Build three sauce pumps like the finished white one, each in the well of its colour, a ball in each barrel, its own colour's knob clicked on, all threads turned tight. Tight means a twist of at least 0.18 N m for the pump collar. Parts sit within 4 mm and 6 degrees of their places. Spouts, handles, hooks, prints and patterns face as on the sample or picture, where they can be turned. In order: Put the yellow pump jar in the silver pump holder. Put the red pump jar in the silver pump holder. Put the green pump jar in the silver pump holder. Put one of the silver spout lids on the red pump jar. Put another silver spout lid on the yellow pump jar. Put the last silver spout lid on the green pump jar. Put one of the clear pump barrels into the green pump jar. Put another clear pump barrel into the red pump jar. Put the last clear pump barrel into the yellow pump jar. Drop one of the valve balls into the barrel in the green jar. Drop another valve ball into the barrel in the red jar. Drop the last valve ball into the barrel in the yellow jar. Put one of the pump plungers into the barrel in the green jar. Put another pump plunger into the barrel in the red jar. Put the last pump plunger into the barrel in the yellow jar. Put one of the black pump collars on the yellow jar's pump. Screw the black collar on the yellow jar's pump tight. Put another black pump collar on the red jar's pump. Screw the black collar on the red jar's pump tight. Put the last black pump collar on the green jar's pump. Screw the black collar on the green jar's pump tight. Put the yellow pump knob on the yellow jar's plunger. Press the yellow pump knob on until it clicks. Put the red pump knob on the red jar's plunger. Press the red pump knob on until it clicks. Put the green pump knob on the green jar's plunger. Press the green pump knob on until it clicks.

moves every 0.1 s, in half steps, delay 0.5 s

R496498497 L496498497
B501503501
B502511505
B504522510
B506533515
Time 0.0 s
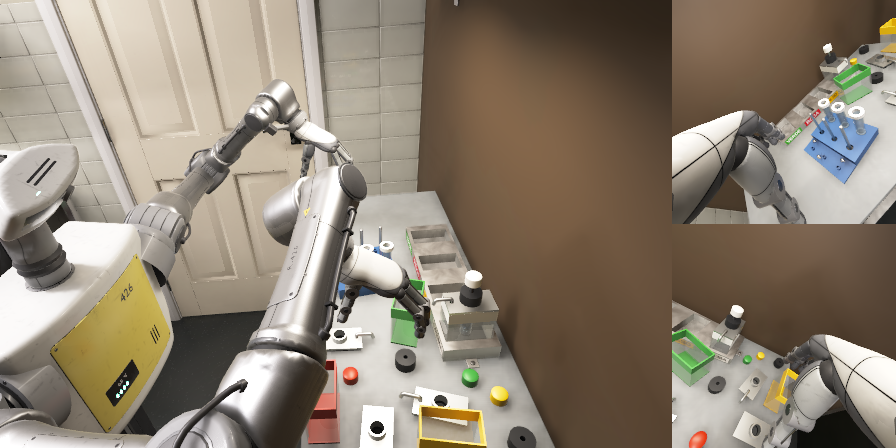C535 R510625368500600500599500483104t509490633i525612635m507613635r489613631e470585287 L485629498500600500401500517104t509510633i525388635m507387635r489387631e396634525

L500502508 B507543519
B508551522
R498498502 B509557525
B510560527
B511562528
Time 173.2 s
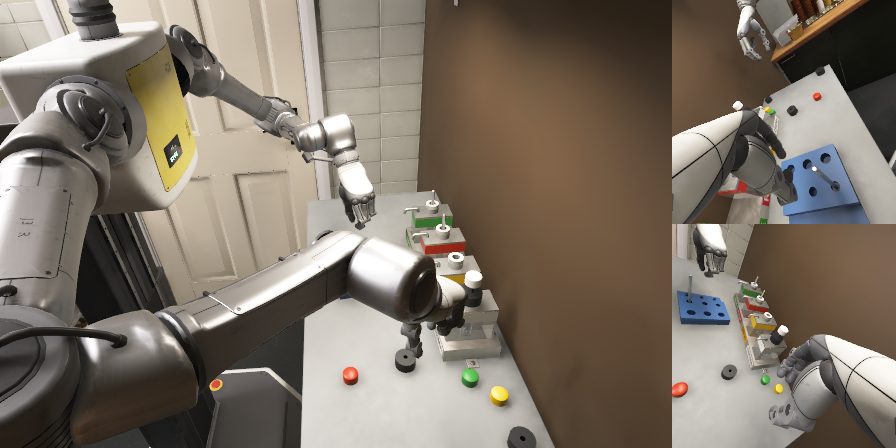C535 R527626358500600500569499573042t514521634i526579635m507580636r489543571e440556289 L499647465501600499460501592008t517466622i519432623m507453580r489456571e443609562

L498514500
L498528502t501498500i500501500
L498536502t501495500i500505500
L498532502t501495500
Lt501495500i500505500
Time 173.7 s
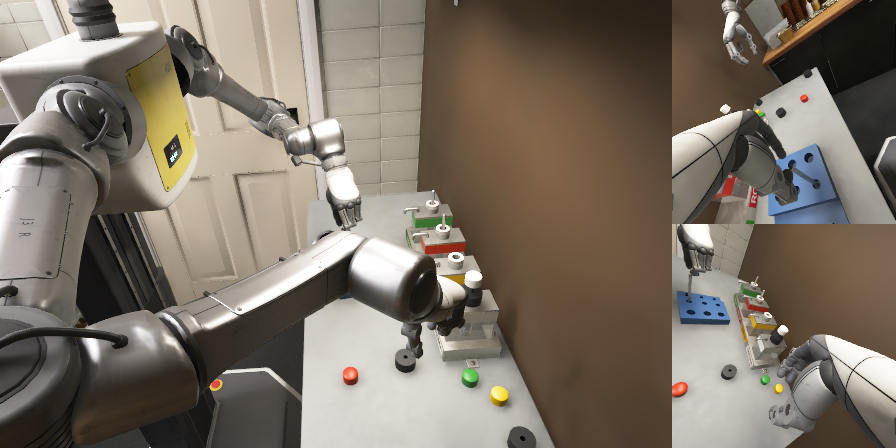C535 R528626358500600500569500573042t514521634i526579635m507580636r489543571e440556290 L495649465500600500463500593008t517466622i519432623m507453580r489456571e441610563

L498506502t501495500i501505500
Lt501495500i501505500
Lt500498500i500503500
Lt500496498i500504498r500500499
Lt501492496i501508495m500500497r500500497
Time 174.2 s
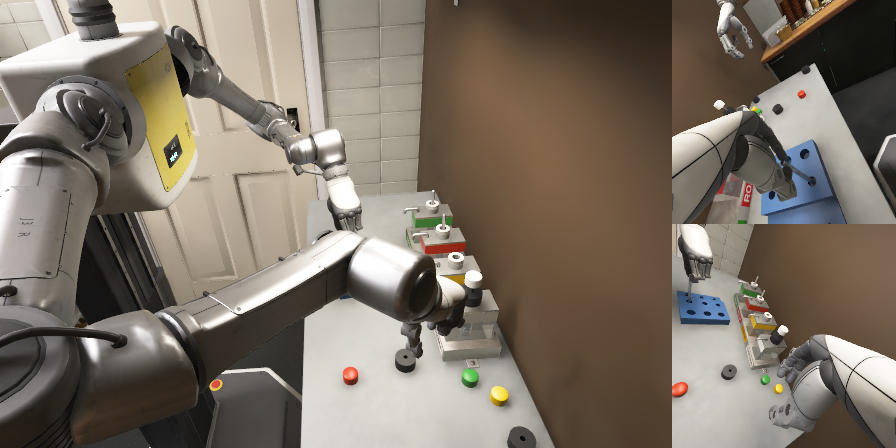C535 R527626358500600500569500573042t514521634i526579635m507580636r489543571e440556290 L495656465500600500463500593000t518461622i519436624m507453580r489456571e439612562

L498494502t501488495i502511494
L498468502t501489495m500500496r500500497
L500440500t501489496m500500497r500500497e520486505
L516424494494496498500t501489496m500500497r500500497e528484499
L536422487490490496500t501489496m500500497r500500497
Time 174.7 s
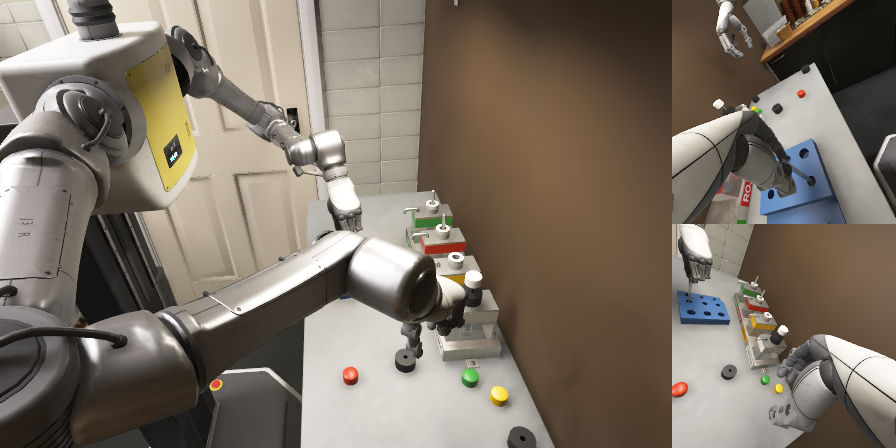C535 R527626358500600500569500573042t514521634i526579635m507580636r489543571e440556290 L495656465500600500463500593000t518459622i519439624m507453579r489456570e439612562

L561426478486486494500t501489496m500500497r500499497
L577436472482484491500t501489496m500500497r500499497
L587444467482484491500t501489496m500500497r500499497
L591450467482484489500t501490496m500500497
L591454465482484489500t501490496m500499498r500499498
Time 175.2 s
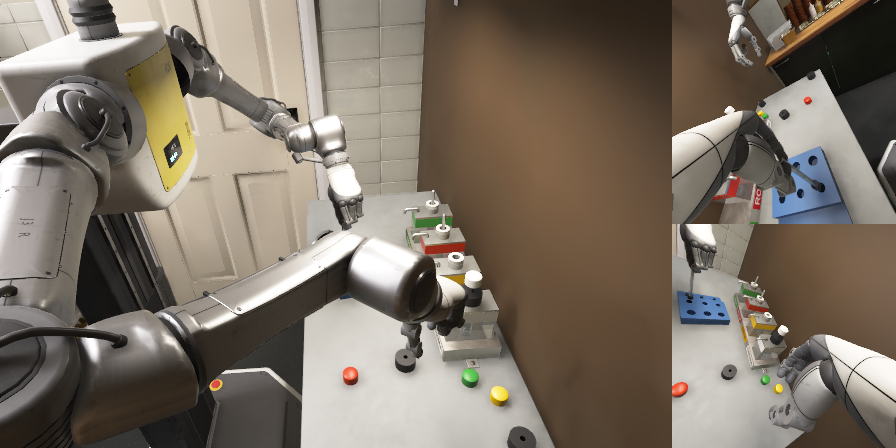C535 R527626358500600500569500573042t514521634i526579635m507580636r489543571e440556290 L499642464502600497460504592000t518458622i519439623m507453574r489456565e444609562

L591456465482484487500t501490496m500499498
L593458465484482488500t501490496m500499499r499498499
L593462465484482486500t501490496m500499499
L593466465484484486500t501490496
L589470467484484486500t500490496
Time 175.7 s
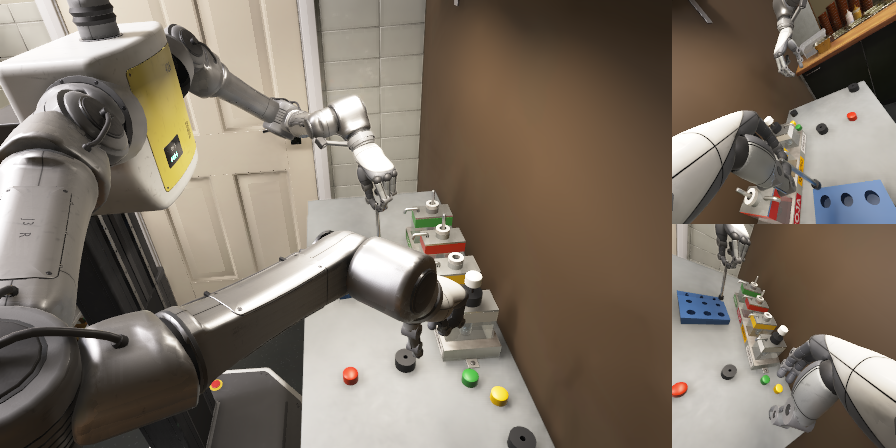C535 R528626358500600500569500573042t514521634i526579635m507580636r489543571e440556289 L521628455510598483449520583000t518458622i519439623m507453569r489455561e455610553

L567488474488488488500t500490496
L541504483492492492500t500490496
L518510495t500490496
L504504502t500490496i502511494
L498500504500498498500t500490496
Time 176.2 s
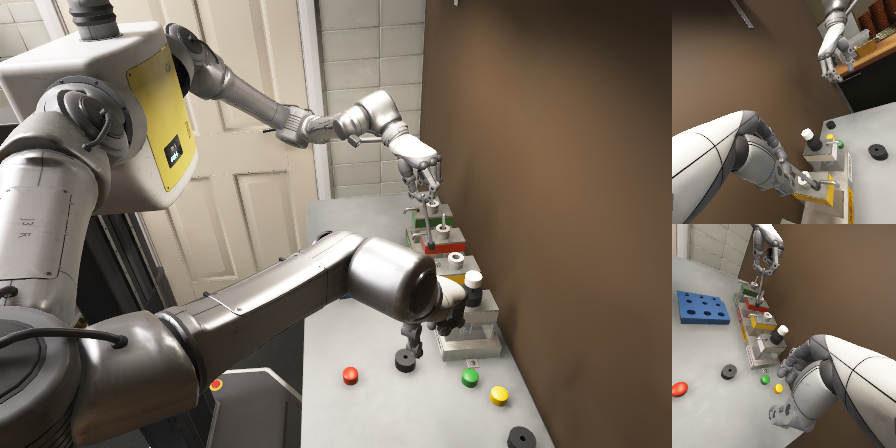C535 R527626357500600500569500573042t514521634i526579635m507580636r489543571e440556289 L546619445523593472440536572000t518458622i519439623m507451568r488453560e465611539

Lt500490496
Lt500490496
L498500502t500490496
L500508500t500490496
L504518500500500502500t500490496
